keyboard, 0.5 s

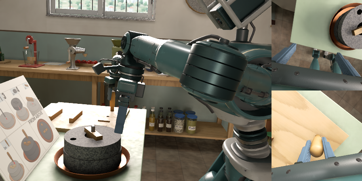R -113 375 1430, -12 99 12, 72 0 69, 29. L -28 243 683, -14 99 0, 3 1 100, 110. Base. Camera 473, 1 22 97, 100 -5 0

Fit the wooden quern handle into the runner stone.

R> a5 r59 s32 q2 x29
